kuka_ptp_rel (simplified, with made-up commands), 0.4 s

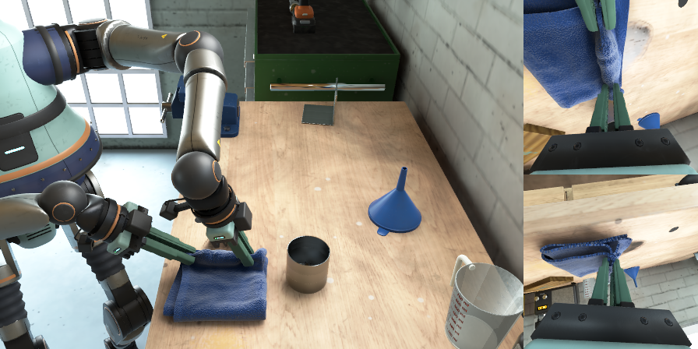R joints 71 9 -82 85 -119 44 -146, 497 170 49, 32 69 -65, -74 61 28, 7. L joints 100 21 -116 62 92 -89 88, 563 253 48, 0 37 -93, -75 61 25, 8. Torso joints 337. Camera 1048 -87 652, -64 49 -58, 60 80 0

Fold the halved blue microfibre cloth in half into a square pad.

R: PTP_REL {A1 -0.08, A2 -0.08, A3 -0.06, A4 0.06, A5 -0.24, A6 -0.01, A7 0.23}
R: GRIP(4.3)
L: PTP_REL {A1 -0.01, A2 -0.04, A3 0.00, A4 -0.05, A5 0.00, A6 -0.01, A7 -0.01}
L: GRIP(5.8)
